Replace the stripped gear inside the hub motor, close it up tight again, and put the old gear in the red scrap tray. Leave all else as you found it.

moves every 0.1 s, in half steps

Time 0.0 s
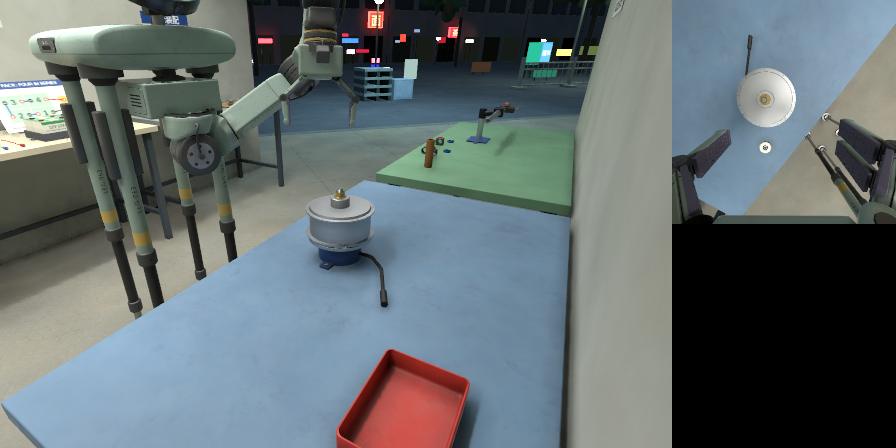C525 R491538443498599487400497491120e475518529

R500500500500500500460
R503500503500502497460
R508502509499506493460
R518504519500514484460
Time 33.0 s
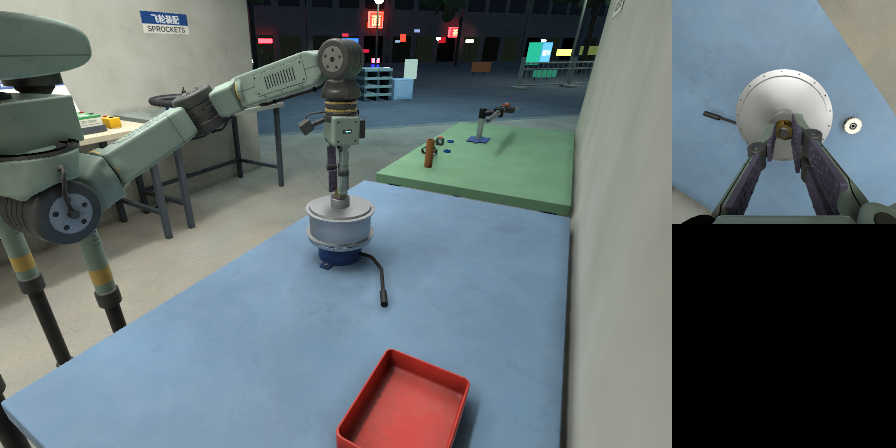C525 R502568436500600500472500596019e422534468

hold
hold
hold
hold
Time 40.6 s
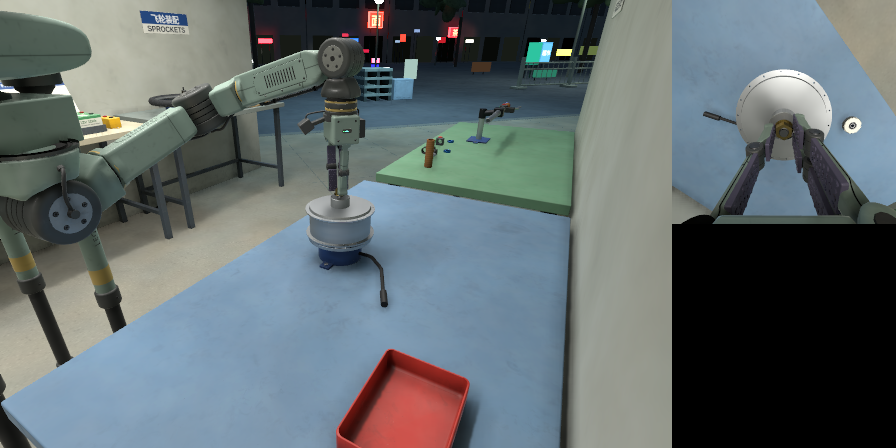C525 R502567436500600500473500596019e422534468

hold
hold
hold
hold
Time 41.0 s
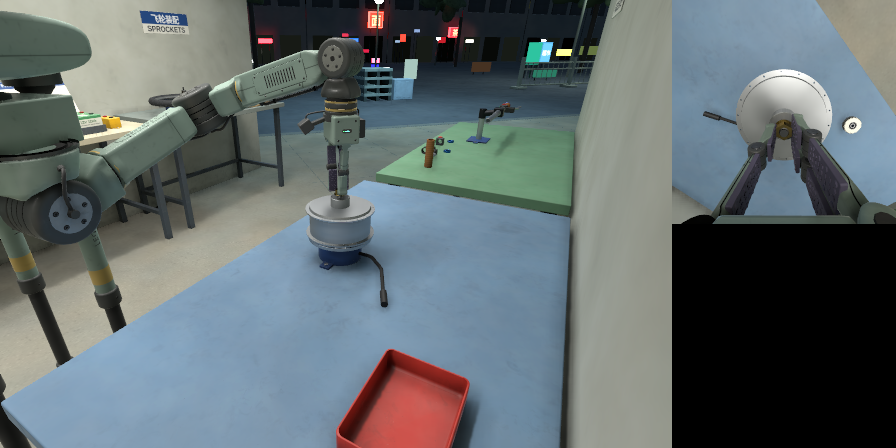C525 R502567436500600500473500596019e422534468

hold
R500500500500496500500
R500498500500476500500
R500498500500450500500
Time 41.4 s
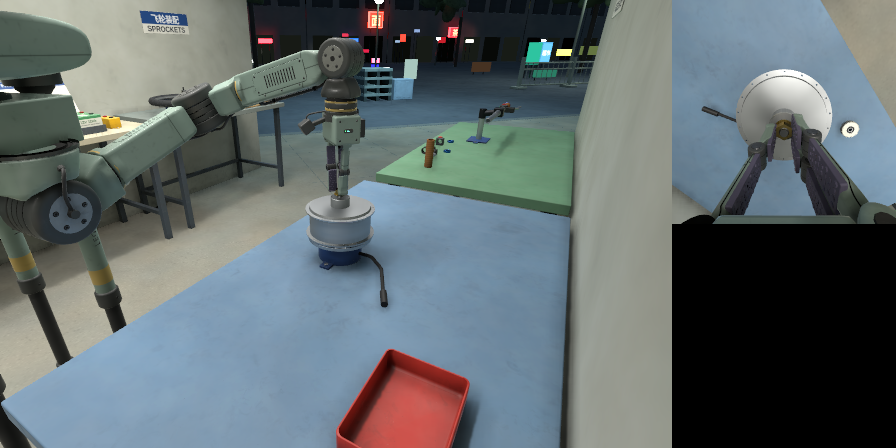C525 R502567436500600500462500593019e422533468

R500498500500422500500
R500498500500402500500
R500498500500392500500
R500498500500390500500
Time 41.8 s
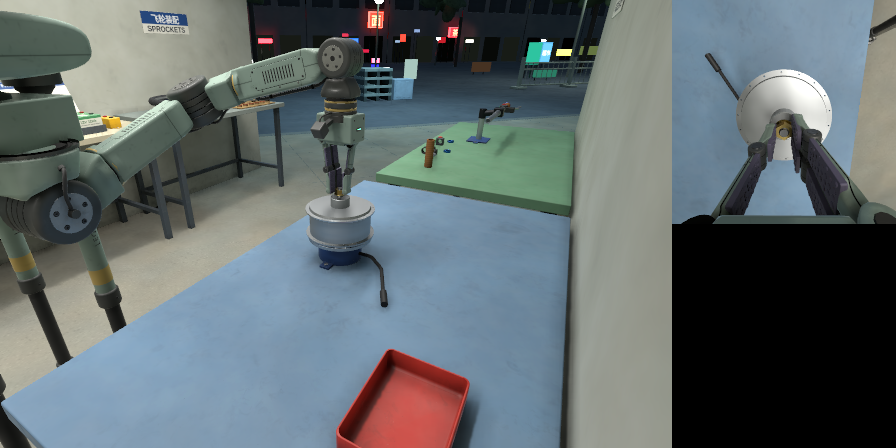C525 R502567436500600500412500547019e420529467

R500498500500390500500
R500498500500390500500e497490497
R500498500501390502500
R500498500501390502500e503506500
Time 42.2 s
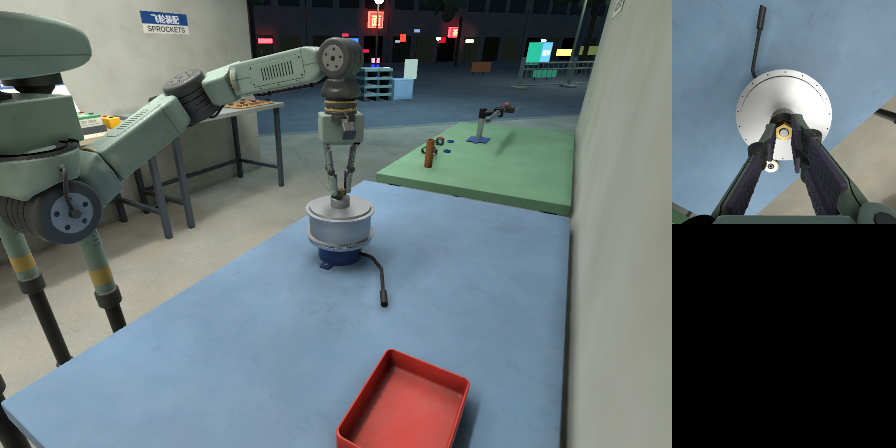C525 R502567436500600500404500472019e419526466

R500498500500390500500
R500498500500392500500e499498498
R500498500500390500500e501504502
R500498500500390500500
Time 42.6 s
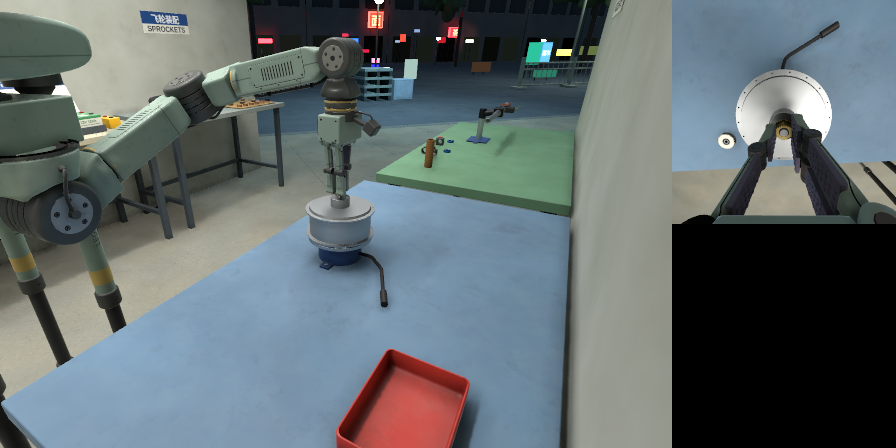C525 R502567436500600500452500412019e419527466

R500498500500392500500e504506502
R500498500501390502500
R500498500501388502500e500496497
R500498500500390500500e501504502
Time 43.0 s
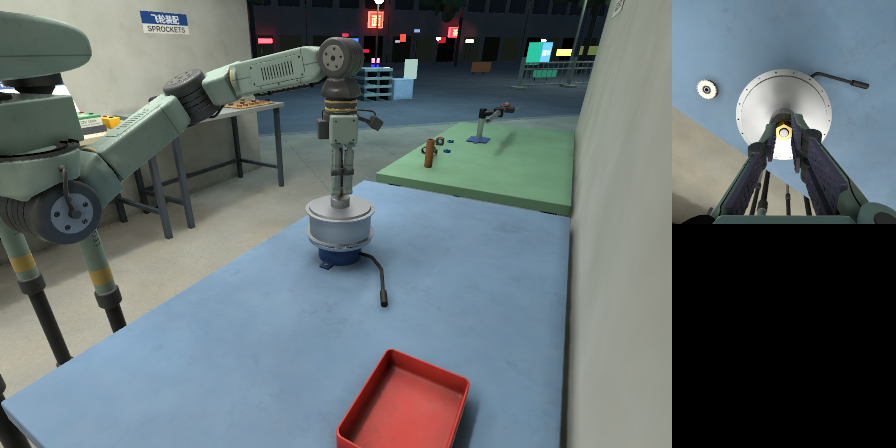C525 R502567436500600500527500404019e419526466

R500498500500390500500
R500496500500392500500e500500500
R500496500500388500500e500500500
R500496500501388502500e500496497
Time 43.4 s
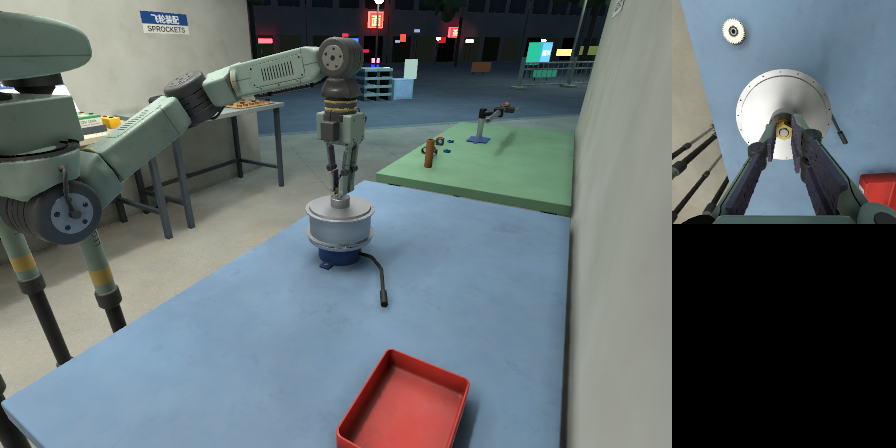C525 R502567436500600500587500451019e419527466

R500494500501390502500e502500499
R500494500501390502500
R500494500500390500500e504508502
R498494501500400500500
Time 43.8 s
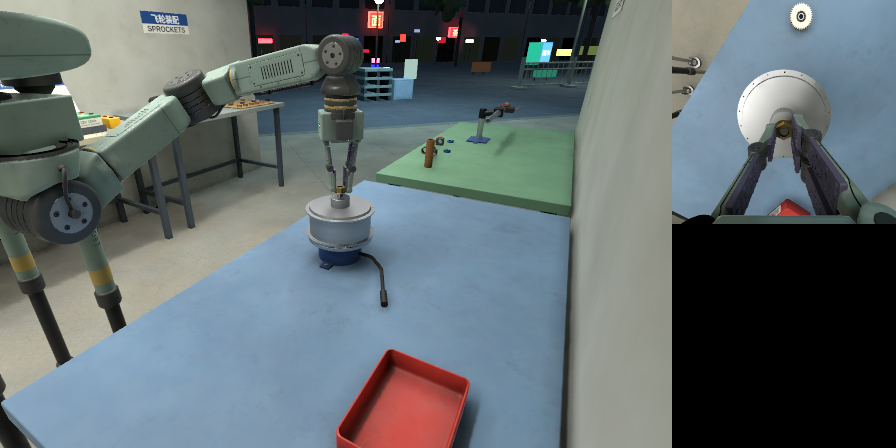C525 R502566435500600500597500525019e420526466

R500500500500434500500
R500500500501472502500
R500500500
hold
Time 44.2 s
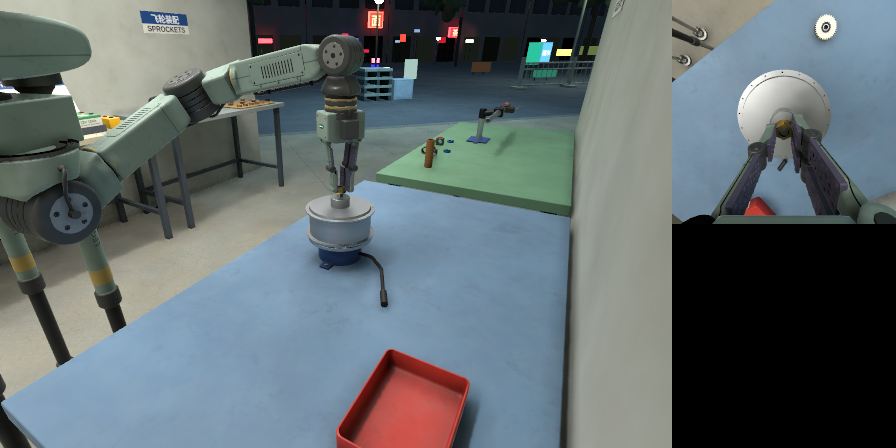C525 R502566436500600500590500545019e419526466

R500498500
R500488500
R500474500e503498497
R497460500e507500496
